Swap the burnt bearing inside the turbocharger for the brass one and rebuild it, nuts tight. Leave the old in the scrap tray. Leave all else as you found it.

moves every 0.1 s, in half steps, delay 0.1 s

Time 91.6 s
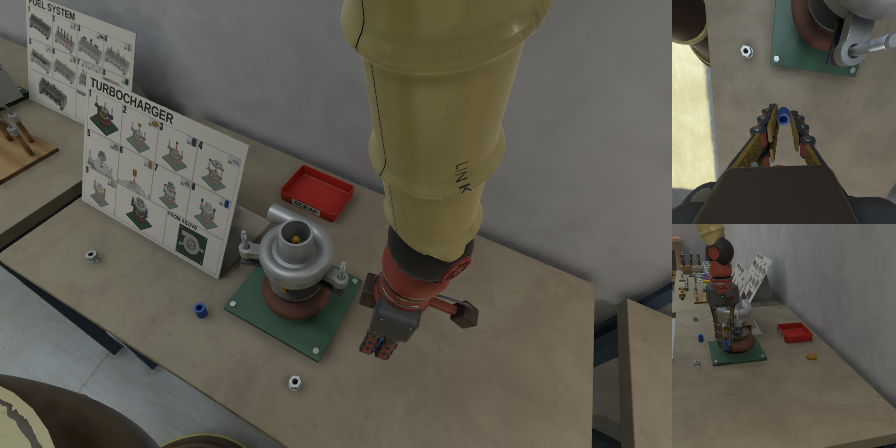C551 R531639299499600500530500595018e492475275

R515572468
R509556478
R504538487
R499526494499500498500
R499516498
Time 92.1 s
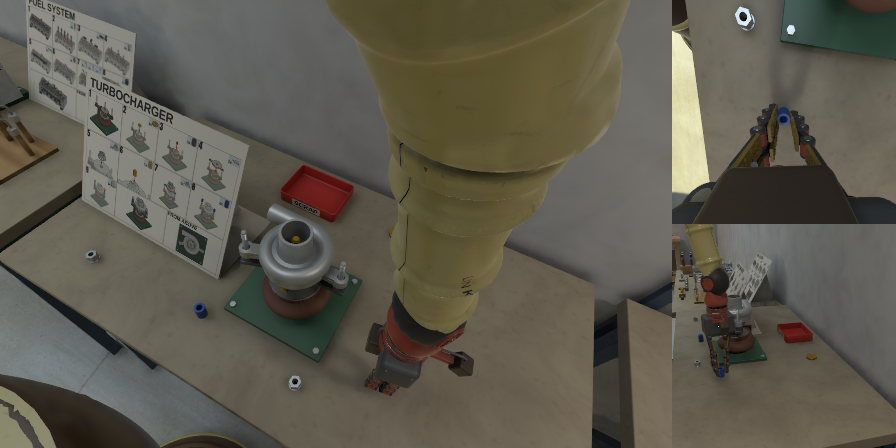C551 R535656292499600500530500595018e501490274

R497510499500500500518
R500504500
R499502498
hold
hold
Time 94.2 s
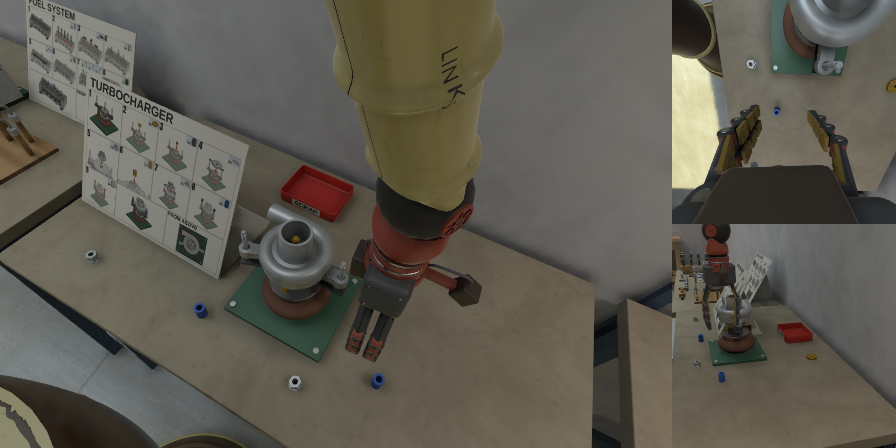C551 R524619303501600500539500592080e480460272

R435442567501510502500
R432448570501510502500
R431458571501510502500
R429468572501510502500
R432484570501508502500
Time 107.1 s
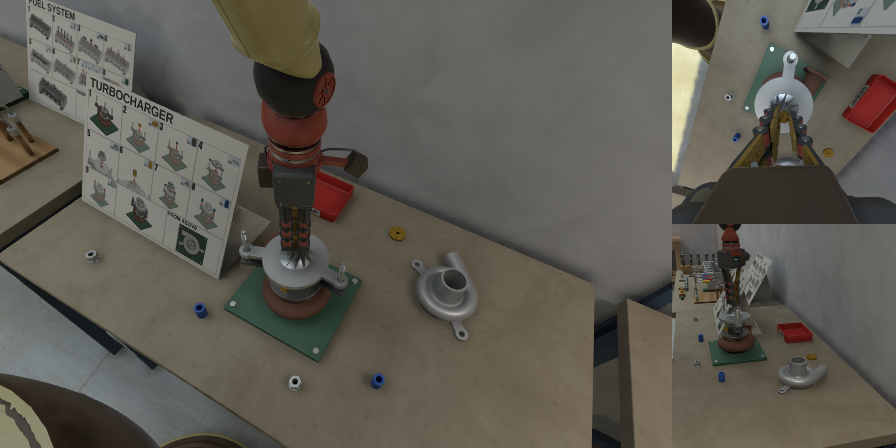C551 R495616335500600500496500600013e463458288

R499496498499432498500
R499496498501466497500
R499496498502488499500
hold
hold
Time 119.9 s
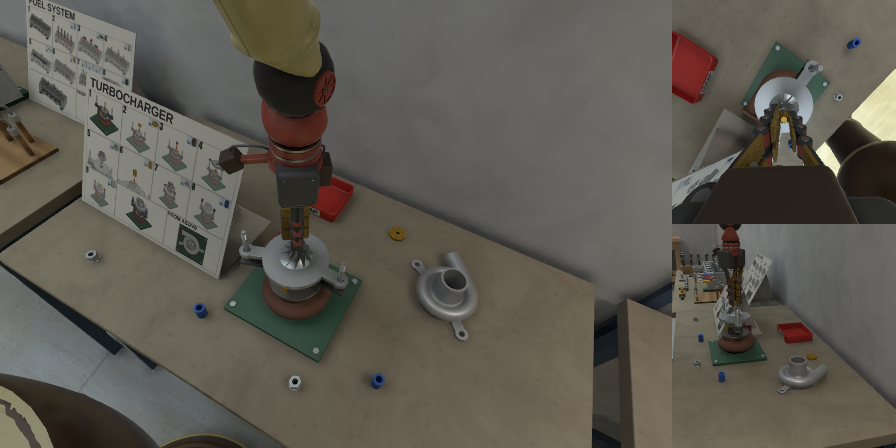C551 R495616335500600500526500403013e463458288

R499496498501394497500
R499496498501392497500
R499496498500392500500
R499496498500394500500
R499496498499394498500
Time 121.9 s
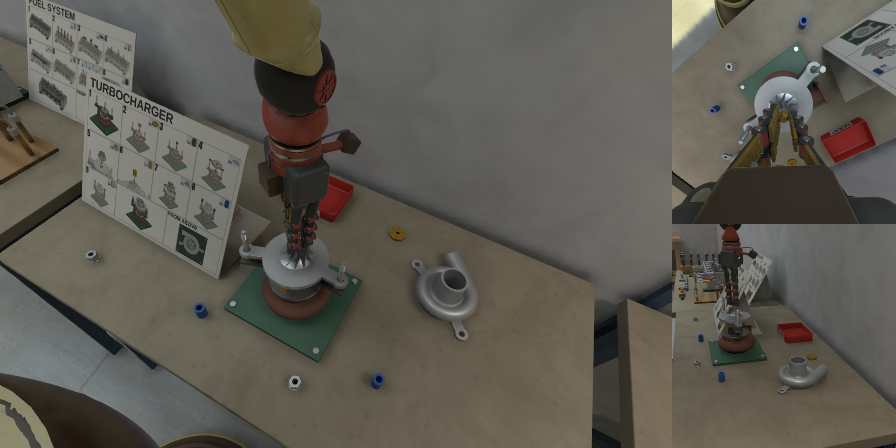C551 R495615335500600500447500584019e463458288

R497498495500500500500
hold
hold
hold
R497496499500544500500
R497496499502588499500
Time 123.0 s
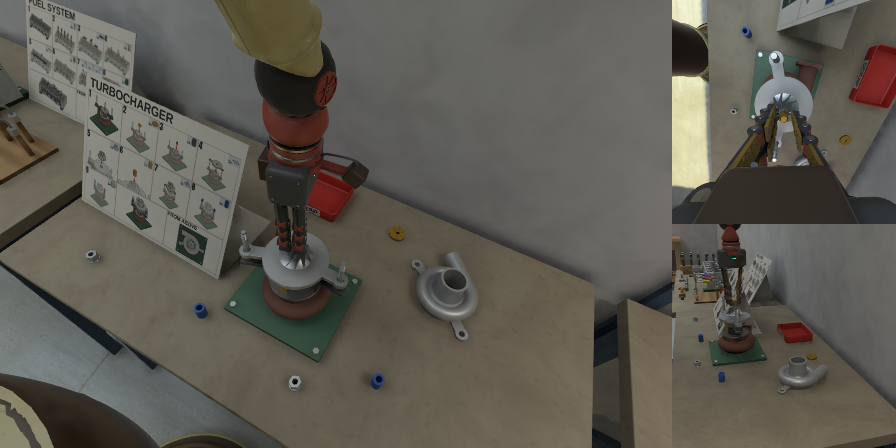C551 R495615335500600500524500597024e463458288

R496496497500608500500
R498496496500608500500
R498496496500606500500
R499496498500606500500
R497496499500606500500
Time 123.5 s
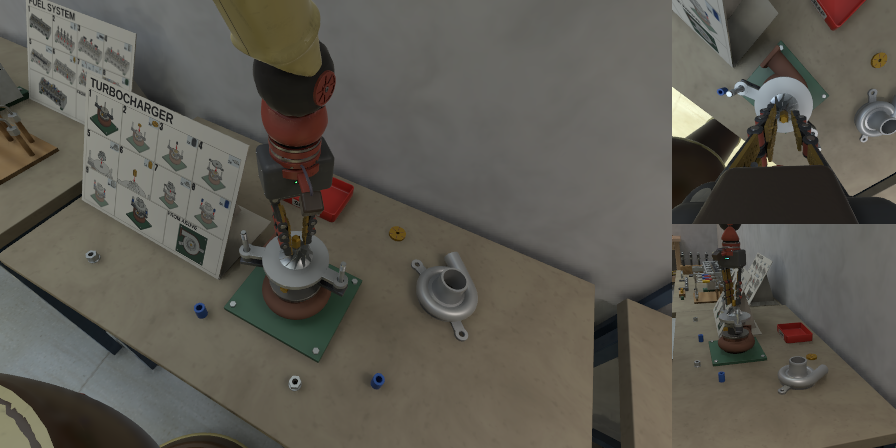C551 R495615335500600500594500534024e463458288

R497498499500606500500
R496498497502606499500
R498496496503606501500
R498496496501608502500
R498496496500608500500
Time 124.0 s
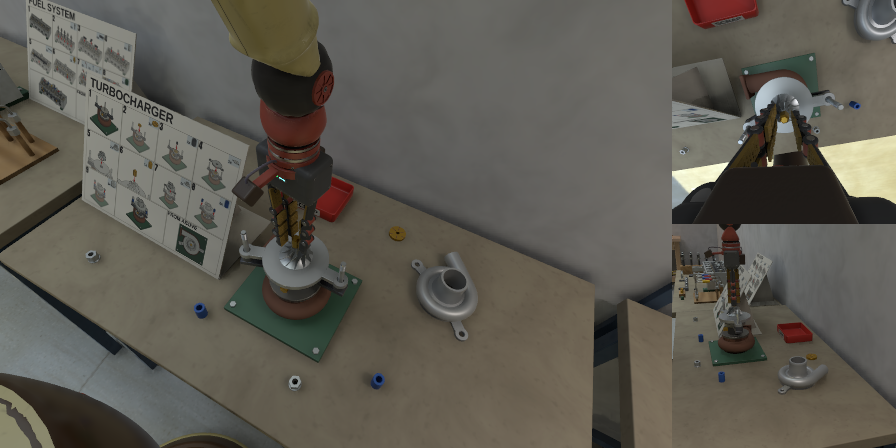C551 R495616335500600500574500433024e463458288

R497496499500606500500
R497496499500606500500
R497496499500602500483
R496496497500574500500
R496496497502542499500
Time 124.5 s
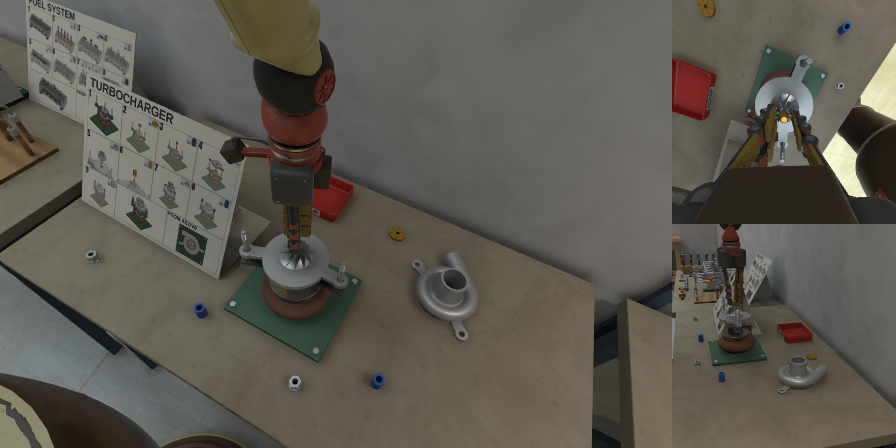C551 R495615335500600499495499400024e463458288

R498498496502518499500
R498498496500506500500
hold
R497496499500500500486
hold
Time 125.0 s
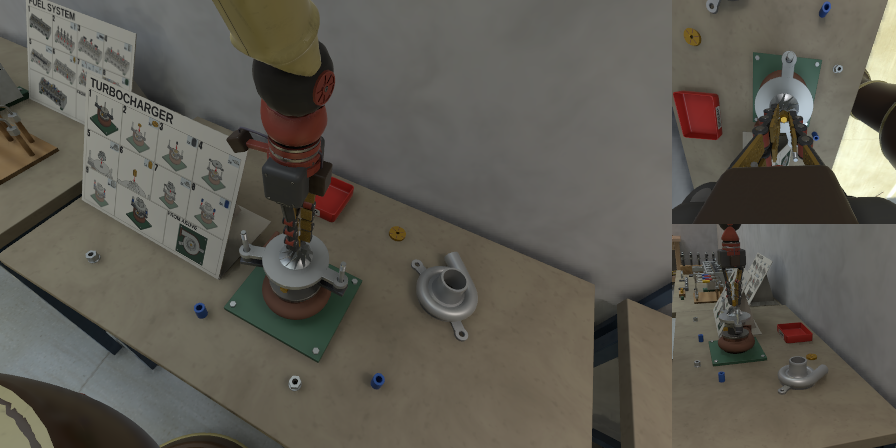C551 R495615335500600500467500406014e463458288

R497496499500492500500
R497496499500456500500
R497496499500418500500
R499496498500398500500
R499496498500394500500
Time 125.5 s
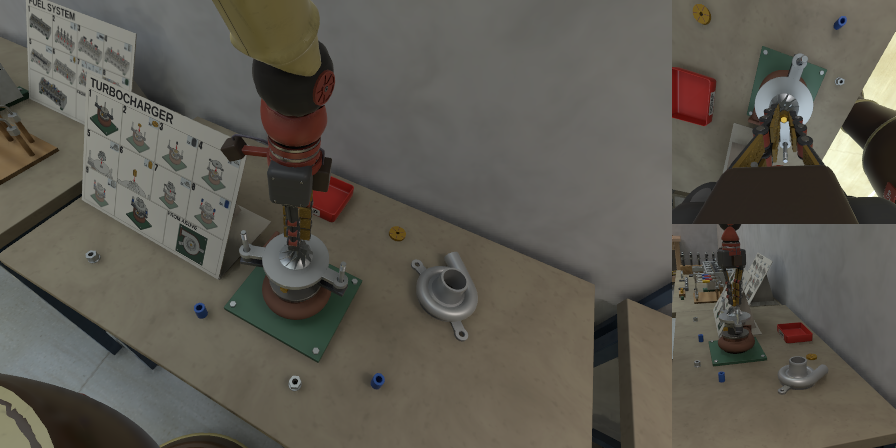C551 R495615335500600500488500401013e463458288

R497496499500394500500
R497496499500392500500
R497496499500392500500
R497496499500394500500
R497496499500394500500
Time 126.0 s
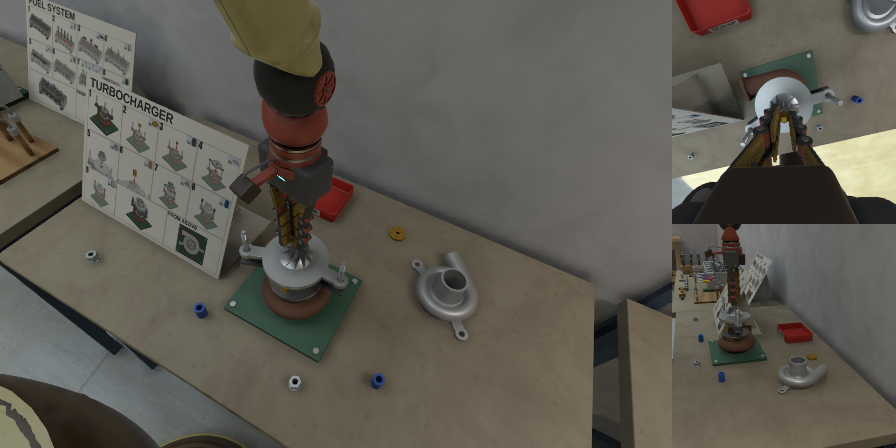C551 R495615335500600500582500442013e463458288

R497496499499394498500
R497496499499394498500
R497496499500392500500
R497496499500392500500
R497496499500394500500
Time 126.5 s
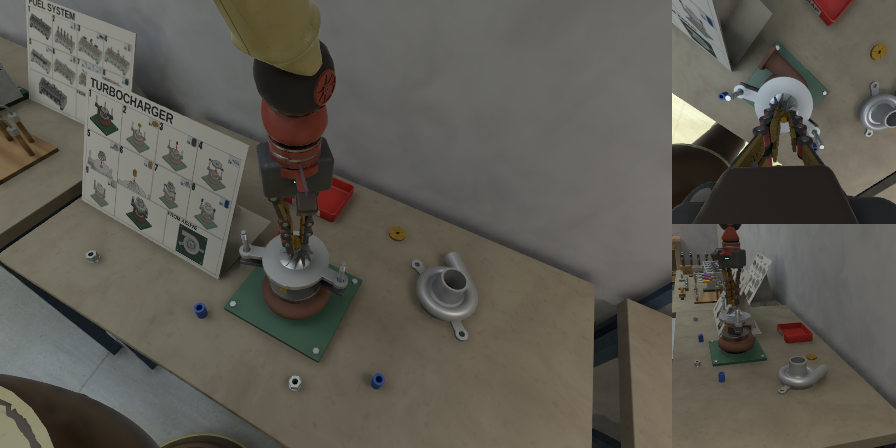C551 R495615335500600500593500536013e463458288

R497496499500394500500
R497496499500394500500
R497496499500394500500
R497496499500394500500
R497496499500392500500
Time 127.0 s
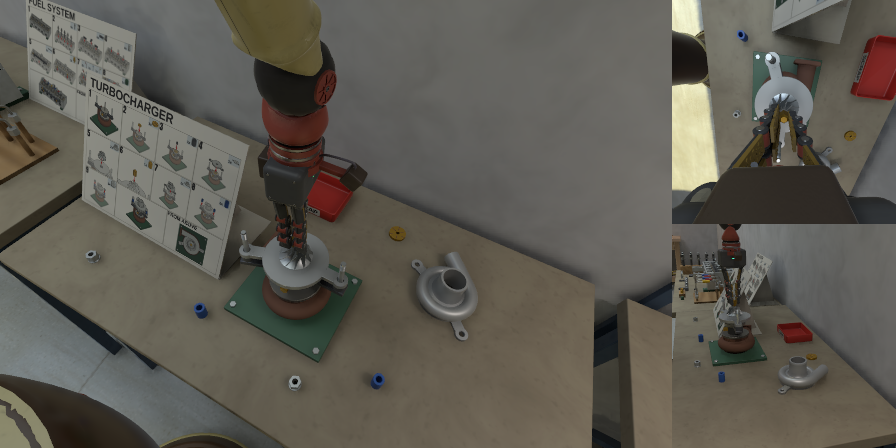C551 R495615335500600500531500595013e463458288

R497496499502398499500
R496496497502426499500
R496496497500456500500
R497492499500480500500
R497490499
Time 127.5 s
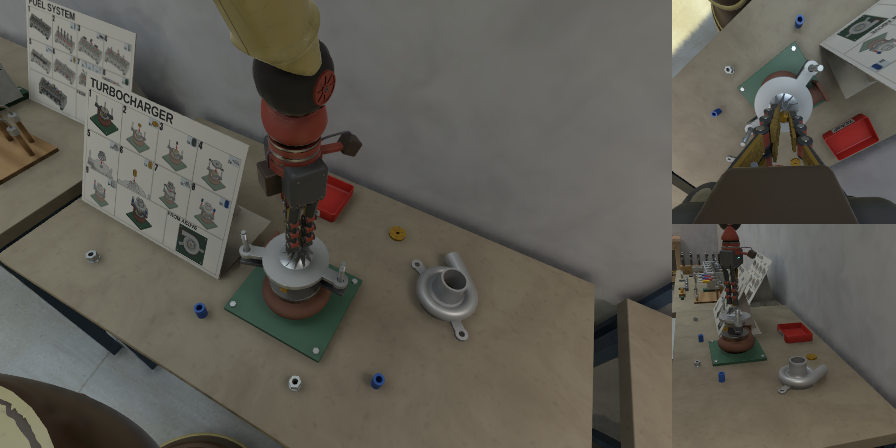C551 R495615335500600500449500586013e463457288

R497488499
hold
hold
hold
R498484496
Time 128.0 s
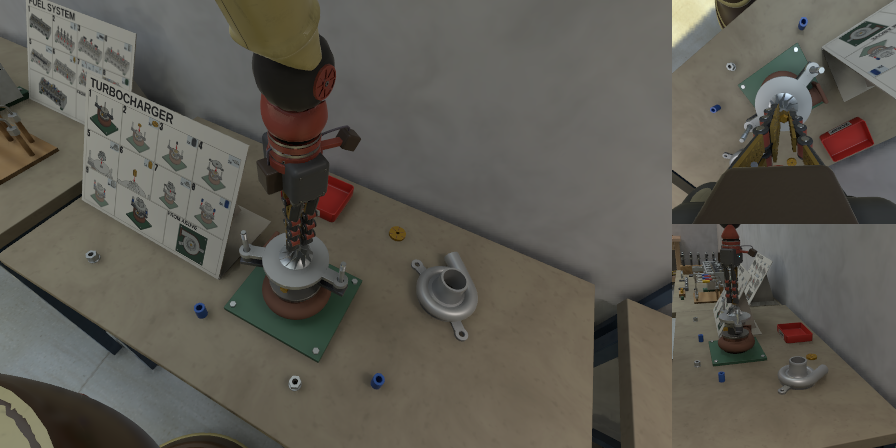C551 R495614335500600500446500584013e462457288

R496474493
R486474478500506500500
R477484460500512500500
R467500438500520500500
R460516426500526500500
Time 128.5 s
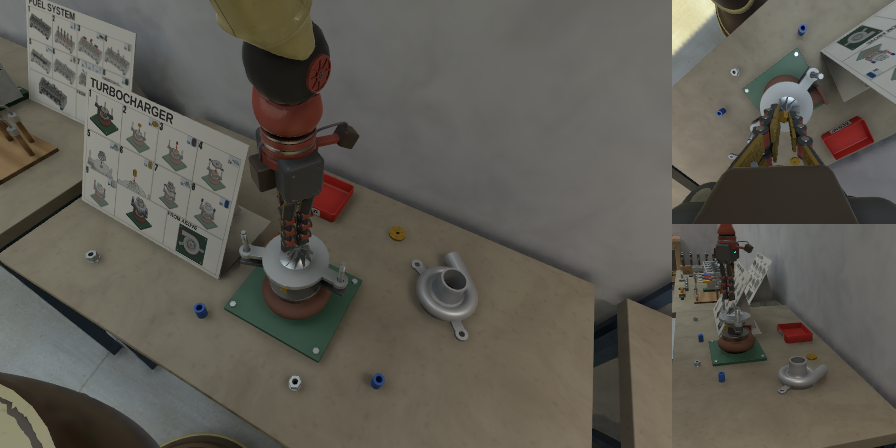C551 R493610331500600500450500587013e460453283

R459532424500532500500
R461542428498534501500
R464552433498534501500
R467558438498536501500
R469564444500536500500
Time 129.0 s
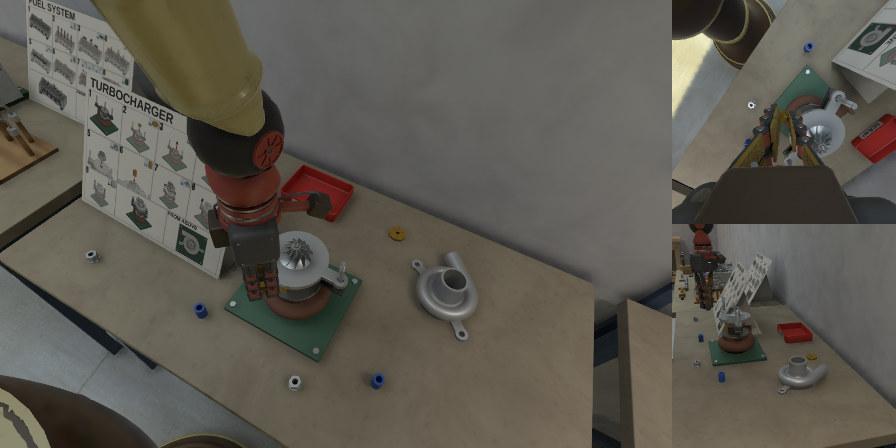C551 R483620312500600500477500597013e459454280

R475570450500534500500
R478576457500534500500
R482578464499536498500
R484582472501534497500
R487584480502532499500
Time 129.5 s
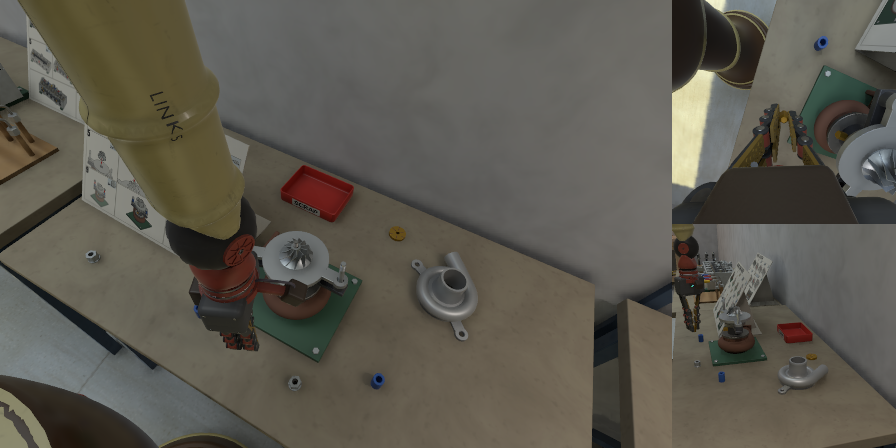C551 R477640300499600499510501600013e466467286

R493574486502526499500
R496560493502518499500
R498542496502510499500
R496530497
R497518499
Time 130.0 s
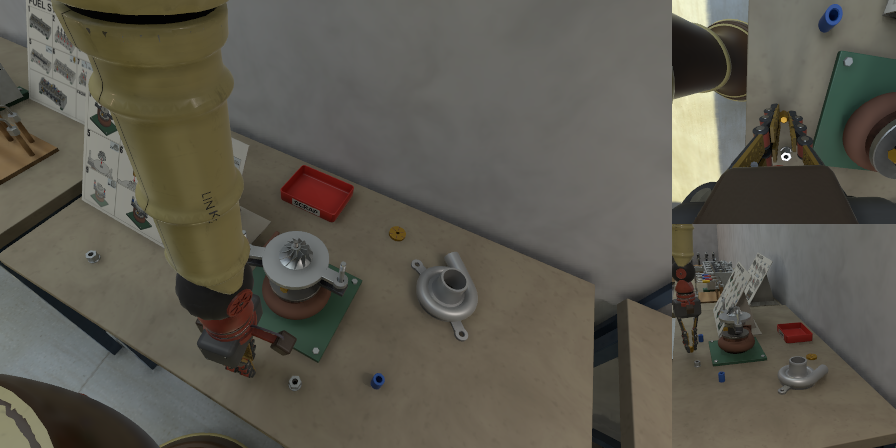C551 R475659297500600500530500595013e473485294

R497510499500500500515
R499504498
R499502498
R499500498
Re452506450
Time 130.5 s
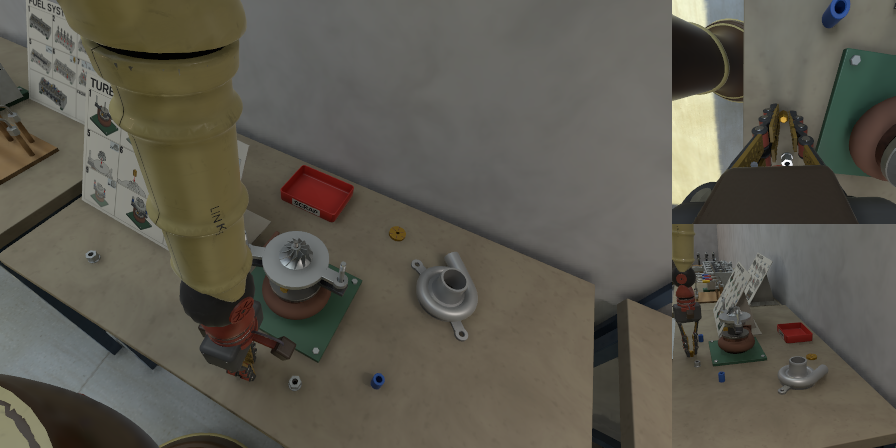C551 R475662297500600500530500595015e474489295

Re452508450
Re451504448
Re451504448
Re451504448
Re451504448
Re451504448
Re451504448
Re451504448
Re451504448
Re452506450
R497498499
Re452506450
Re456506448
Re454508449
Re454508449
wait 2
R499484498
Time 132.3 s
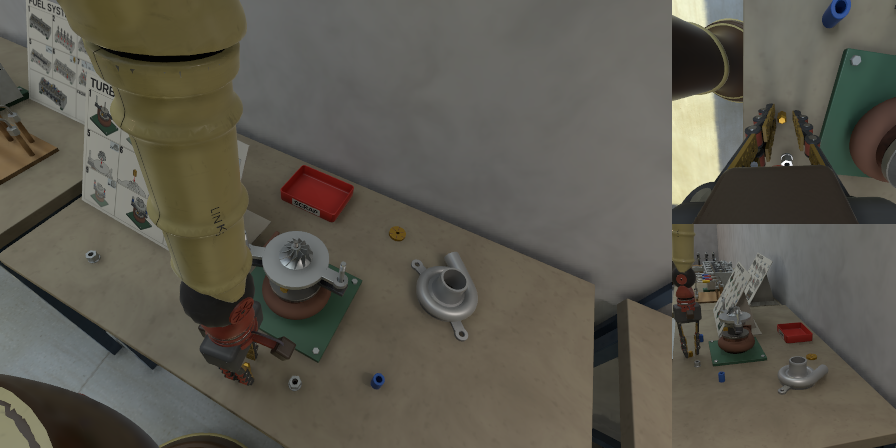C551 R475663297500600500530500595028e474489295

R500466500500500500532
R500438500
R499414503
R503398510
R508394516500500500500
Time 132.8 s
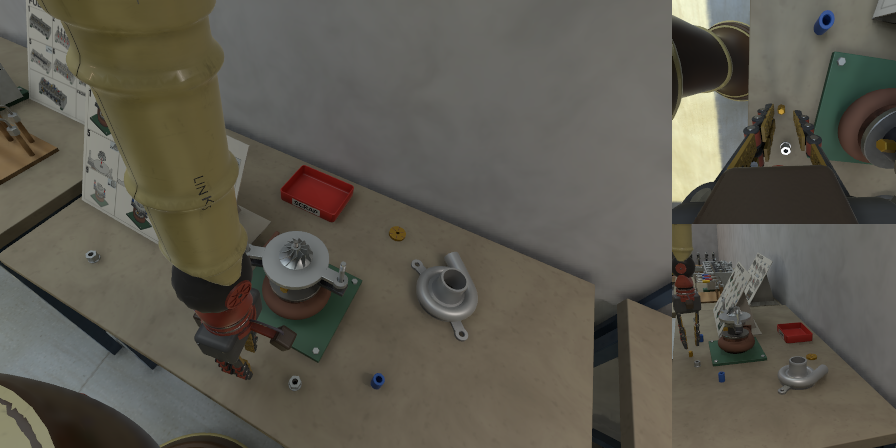C551 R476651298500600500530500595034e470477291

R514396527
R518400536
R524406548
R531414556
R536424567
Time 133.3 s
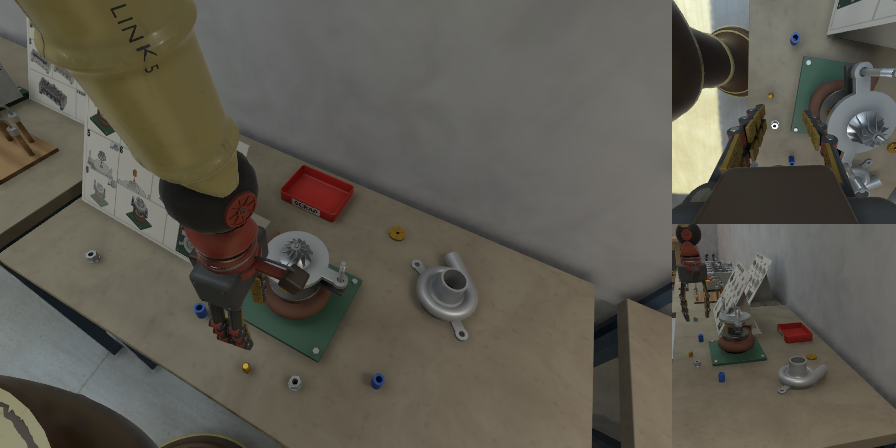C551 R480625306500600500530500595060e460456280

R541432576
R543448584
R545464585
R539490572
R529512557
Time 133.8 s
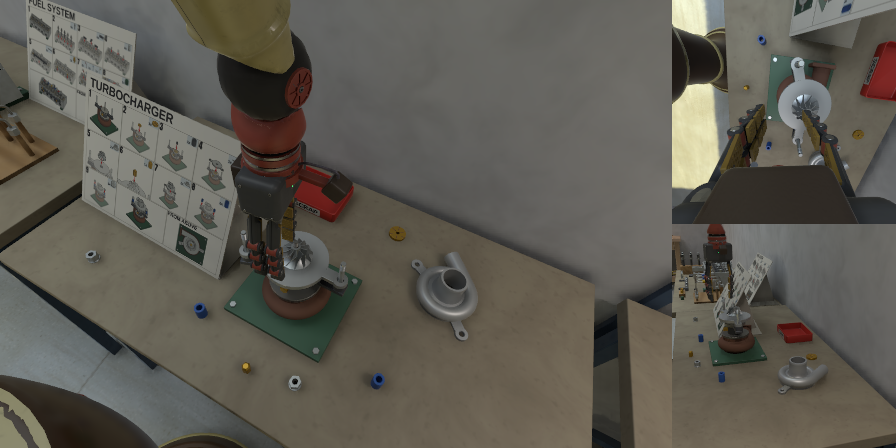C551 R491609327500600500530500595060e459451282

R515532530
R505542511
R499538498
R496526497
R496516497
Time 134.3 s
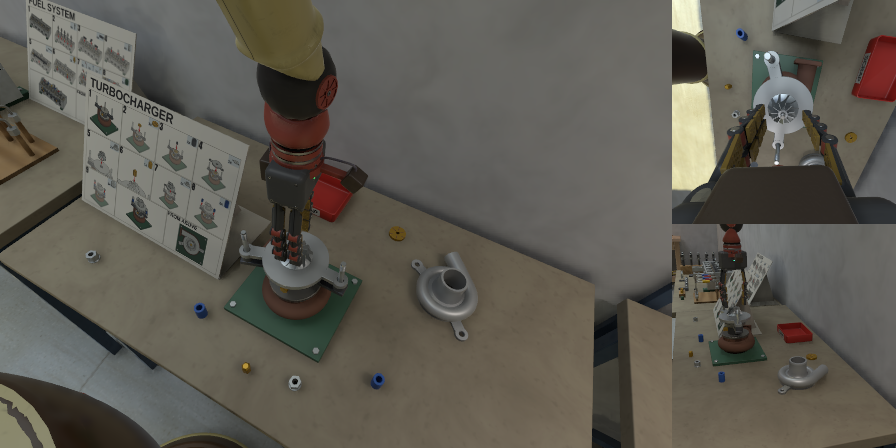C551 R495618335499600499530501595060e464459290

R496512497502500499460
R499506498502500499460
R498502496500500500460
hold
hold
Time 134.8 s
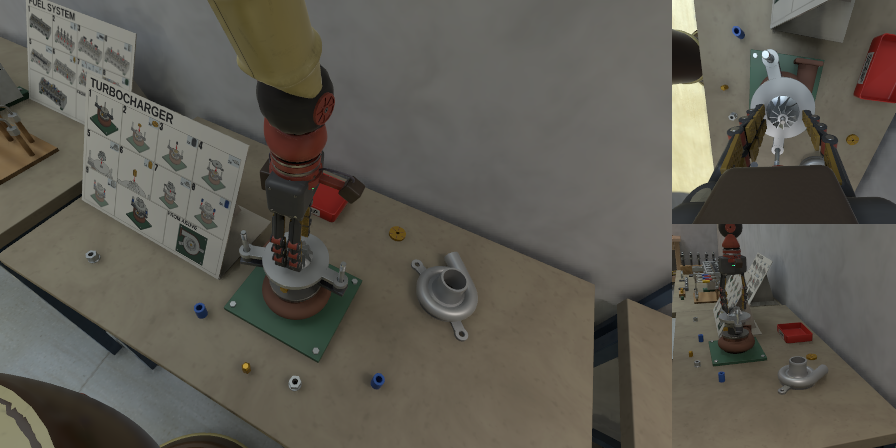C551 R495621335500600500530500595060e465461291

R497498499
R497498499500500500460
R499496498500500500460
R499496498500500500490
R499496498502500499490
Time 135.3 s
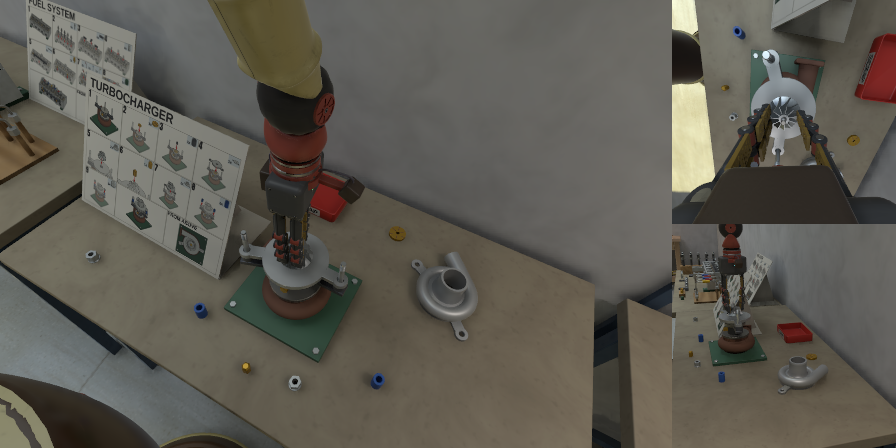C551 R495621335500600500530500595041e465461292

R499496498502500499490
hold
R497494499
R497482499
R499466498
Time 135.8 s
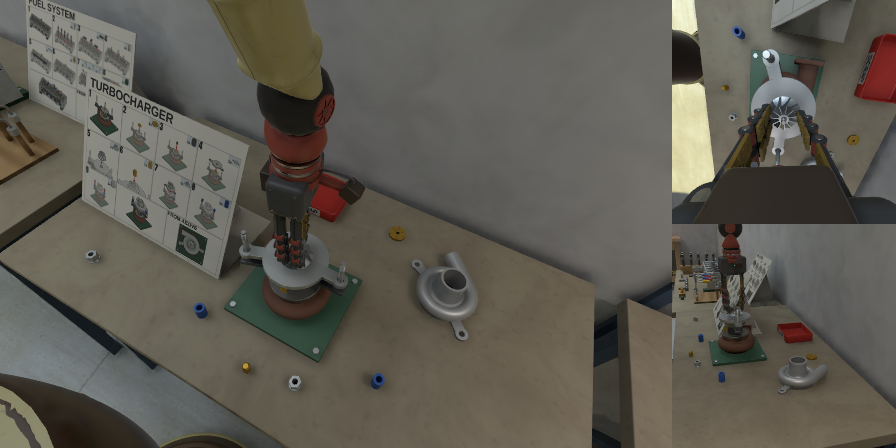C551 R495621335500600500530500595040e465461291

R499446498
R499432498
R505424497
R517424494
R545436482
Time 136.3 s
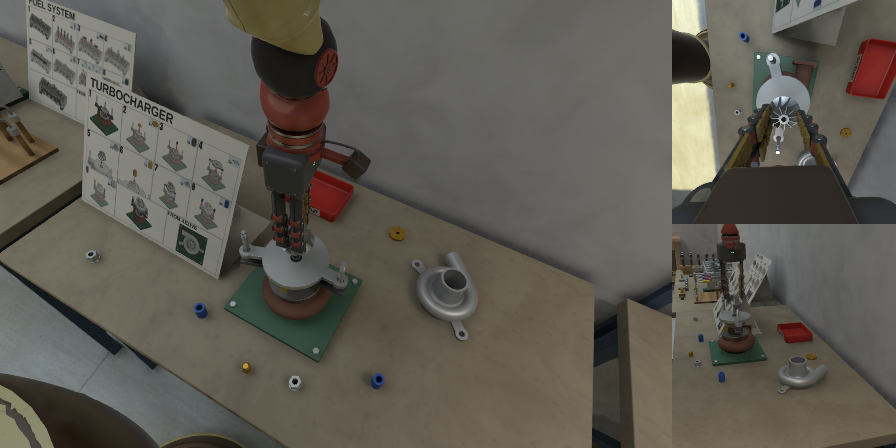C551 R495610335500600501530499595040e461453285

R573452472
R594478464
R603500464
R601522464
R595538465498500496500
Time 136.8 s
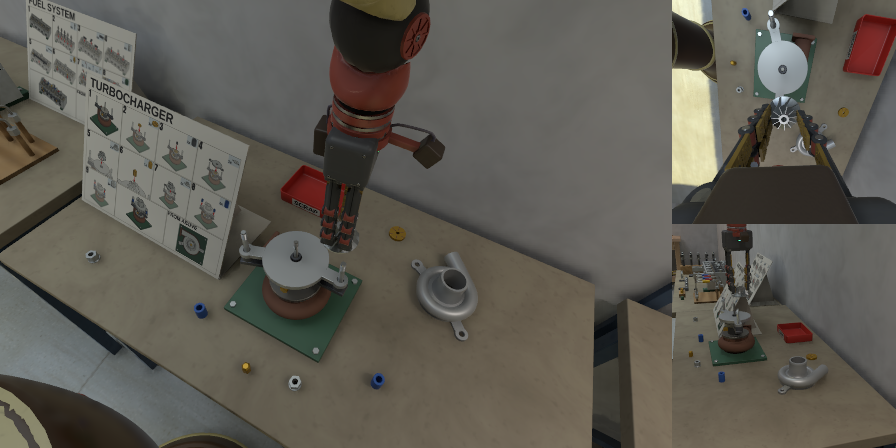C551 R515599328499600501530500595040e468451278

R584554466
R573568472
R558586477
R543598483
R521606489
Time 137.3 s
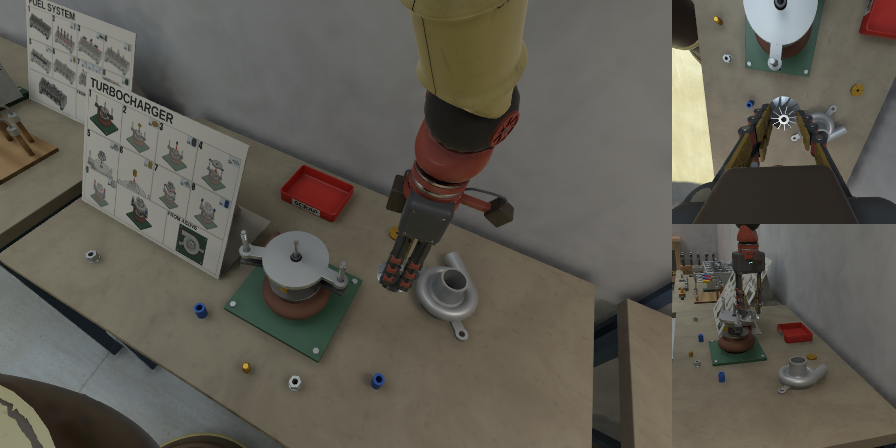C551 R538615321499600500530501595040e485465280

R506608495
R496608497
R495606498
R495594498
R497576499
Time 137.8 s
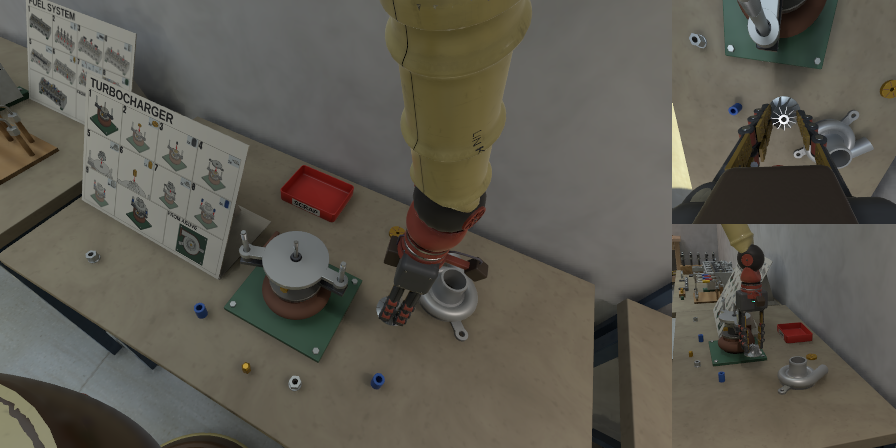C551 R541644320499600499530501595040e497485287

R497552499
R495534498
R496518500
R496512500500500500520
R497506499
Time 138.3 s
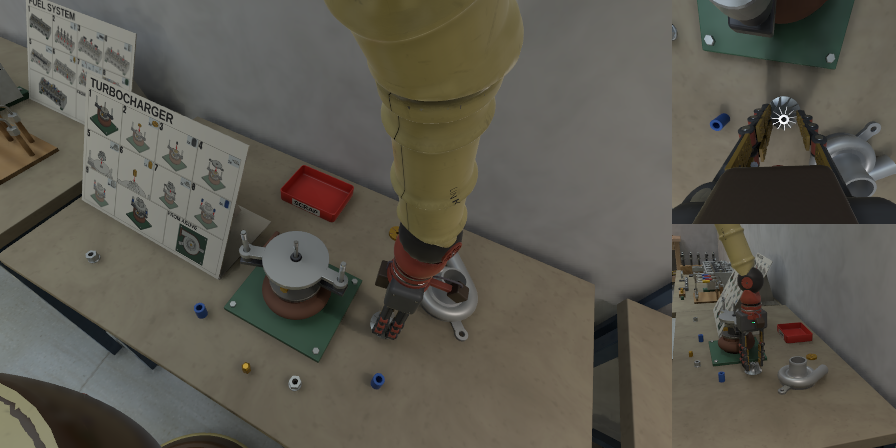C551 R541658320500600500530500595040e501497290

R498504496
R499498498
hold
hold
hold
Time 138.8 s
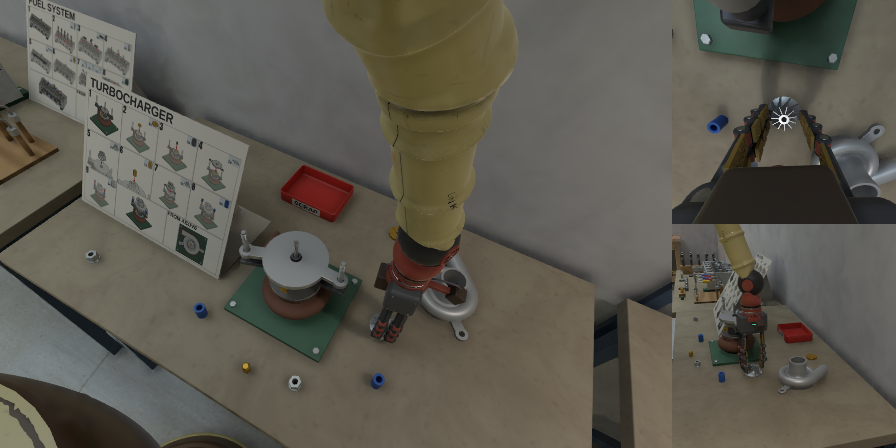C551 R541660320500600500530500595053e501498290

hold
hold
R499482498
R499464498500500500540
R497440499502500499540
